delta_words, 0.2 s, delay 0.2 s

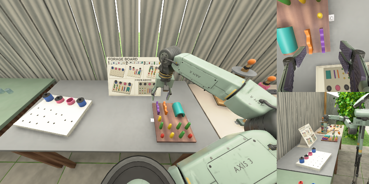R 130 403 397, 0 100 0, -99 0 11, 73. Base. Head 0 42. Camera 553, 0 67 74, 100 0 0

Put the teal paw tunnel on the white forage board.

R right 22 down 6 near 1 tipaway 0 E501500
